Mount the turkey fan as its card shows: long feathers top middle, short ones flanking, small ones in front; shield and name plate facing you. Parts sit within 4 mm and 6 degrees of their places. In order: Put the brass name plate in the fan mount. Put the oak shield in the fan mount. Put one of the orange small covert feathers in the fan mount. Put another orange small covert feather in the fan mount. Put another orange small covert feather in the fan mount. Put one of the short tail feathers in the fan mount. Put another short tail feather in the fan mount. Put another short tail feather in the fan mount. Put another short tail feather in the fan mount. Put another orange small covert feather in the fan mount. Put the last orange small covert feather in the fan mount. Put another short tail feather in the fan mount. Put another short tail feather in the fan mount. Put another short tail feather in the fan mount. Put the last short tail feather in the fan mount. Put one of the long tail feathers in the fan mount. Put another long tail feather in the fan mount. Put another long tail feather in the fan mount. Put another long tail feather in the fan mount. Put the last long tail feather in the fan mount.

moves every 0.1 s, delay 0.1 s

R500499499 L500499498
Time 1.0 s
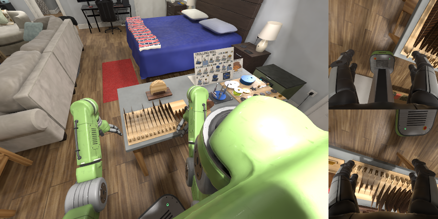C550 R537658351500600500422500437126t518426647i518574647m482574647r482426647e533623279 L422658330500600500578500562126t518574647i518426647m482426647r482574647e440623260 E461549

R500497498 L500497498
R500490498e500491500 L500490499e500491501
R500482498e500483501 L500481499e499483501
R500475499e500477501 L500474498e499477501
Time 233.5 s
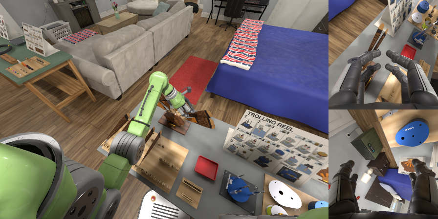C553 R694634227564577498450544575126t518426647i518574647m482574647r482426647e587624230 L534641353564576490504484401010t519513646i518487646m482487646r482513646e469610289 E512552

L478508492495483506500
L477508493496483506500
L478509493496483506500
L478509493495483506500
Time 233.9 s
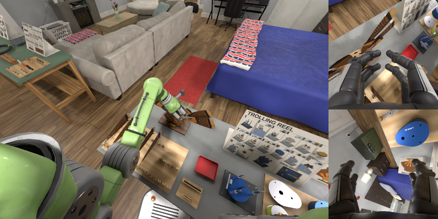C553 R694634227564577498450544575126t518426647i518574647m482574647r482426647e587624230 L525644350559581501531479407011t519513646i518487646m482487646r482513646e464612280 E512552

L478509493495482506500
L478509493496482507500
L478509492496483507500
L477509492495483506500
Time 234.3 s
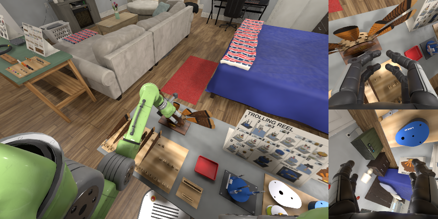C553 R694634227564577498450544575126t518426647i518574647m482574647r482426647e587624230 L516649348549586510556477420011t519513646i518487646m482487646r482513646e461613272 E512552

L477510492495483506500
L477510492496483507500
L478510491496482507500
L478510491495482506500
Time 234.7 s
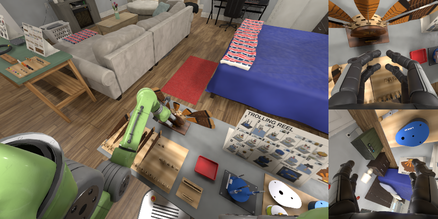C553 R694634227564577498450544575126t518426647i518574647m482574647r482426647e587624230 L506653345538591515576478439011t519513646i518487646m482487646r482513646e459613265 E512552

L478510491495483506500t500501500
L477510491496483506500t500497499i500505498m500505498r500495498
L477511490496483507500t500499500i500500501m500500501r500500501
L477511490495482507500t500498500i500504499m500504499r500496499
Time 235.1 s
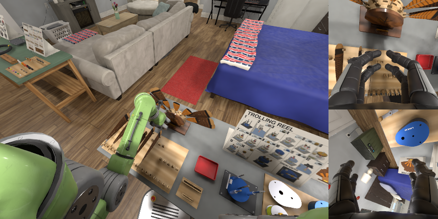C553 R694634227564577498450544575126t518426647i518574647m482574647r482426647e587624230 L497658341526595518591482463008t519513646i518489646m482489646r482511645e457615259 E512552

L478510490495482506500t500501501i500498501m500498501r500502501
L478510490495483506500
L477511490495483507500
L478511490496483506500
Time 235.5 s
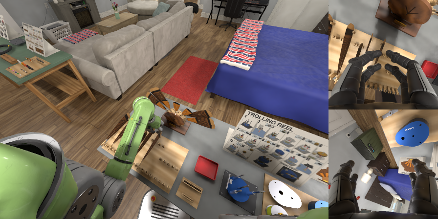C553 R694634227564577498450544575126t518426647i518574647m482574647r482426647e587624230 L487662337512598515599489489009t519513646i518488646m482488646r482512646e456615256 E512552

L480510491497485506500i500499500
L483508492497487505500
L486506493497490504500
L488505495498492503500
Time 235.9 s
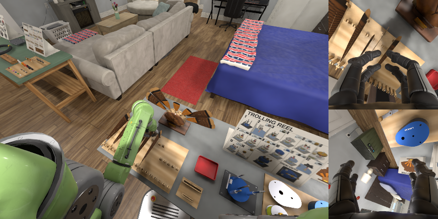C553 R694634227564577498450544575126t518426647i518574647m482574647r482426647e587624230 L479666333502599512599497510010t519513647i518487647m482487647r482512646e455615253 E512552

L490504496498494502500
L494502497499496501500
Le501522505
Le502522505
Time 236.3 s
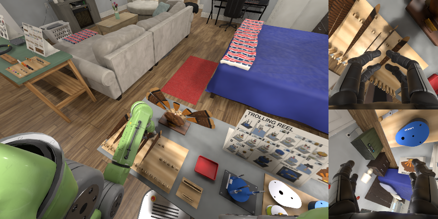C553 R694634227564577498450544575126t518426647i518574647m482574647r482426647e587624230 L476668332498599510598500518010t519513647i518487647m482487647r482512646e455615253 E512552

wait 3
L499500500
L499501500
L499501500e501523506
L499500500
hold
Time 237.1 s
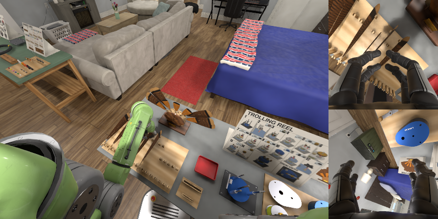C553 R694634227564577498450544575126t518426647i518574647m482574647r482426647e587624230 L476668332498599510598500518010t519513647i518487647m482487647r482512646e455615253 E512552

hold
B499502497
B497509490
B493519479
B489529467
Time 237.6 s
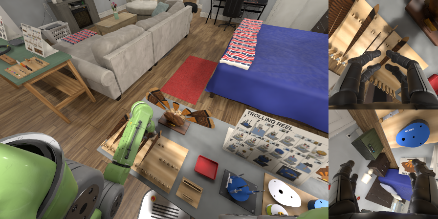C553 R694634227564577498450544575126t518426647i518574647m482574647r482426647e586624230 L476668332498599510598500518010t519513647i518487647m482487647r482512646e454615253 E512552

B486538456
B483546446
B481553439
B480558433
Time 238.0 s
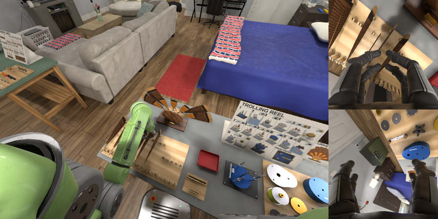C553 R693634227564577498450544575126t518426647i518574647m482574647r482426647e585625230 L475668332498599510598500518010t519513647i518487647m482487647r482512646e454615252 E512552

B480562428
B479565425
B479566425
B479564426
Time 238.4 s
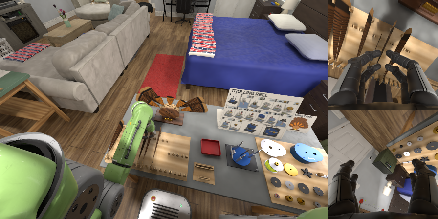C553 R694634227564577498450543575126t518426647i518574647m482574647r482426647e587624231 L476668333498599510598500518010t519513647i518487647m482487647r482512646e455615253 E512552

B479561429
B480557434
B482551441
B485544449
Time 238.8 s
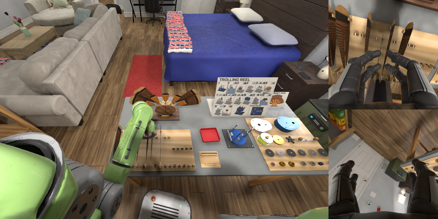C553 R695633227564577498450543575126t518426647i518574647m482574647r482426647e588624231 L477668333498599510598500518010t519513647i518487647m482487647r482512646e456615254 E512552

B488536458
B491527469
B493516481
B497506492
